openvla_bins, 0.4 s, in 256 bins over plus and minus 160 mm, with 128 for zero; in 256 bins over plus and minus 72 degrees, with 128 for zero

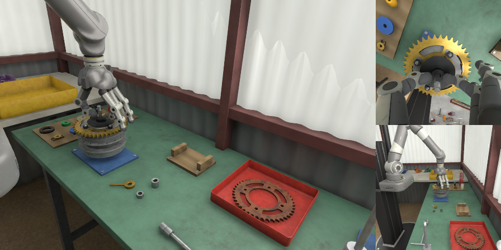R -292 -24 827, -4 90 43, 97 14 -19, 23, tips 0 -26 159, 30 94 176, 0 21 161, -30 95 176. Base. Camera 1243, 5 -90 -44

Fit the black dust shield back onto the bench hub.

128 128 128 128 128 128 42 128 120 131 128 128 128 128 140 133 128 128 128 128 128 128
